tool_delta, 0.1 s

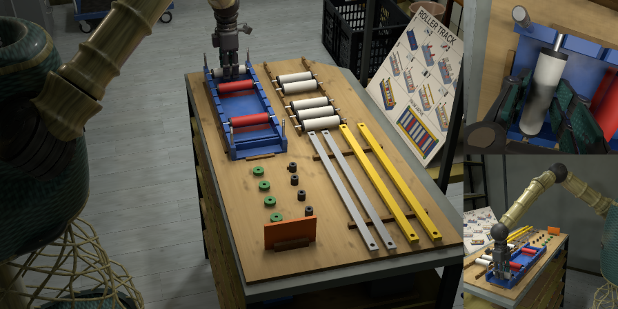R -54 934 1719, 0 100 0, 20 0 -98, 38. Base. Camera 989, -3 60 80, 100 5 0

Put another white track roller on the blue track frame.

R499499497500500500508
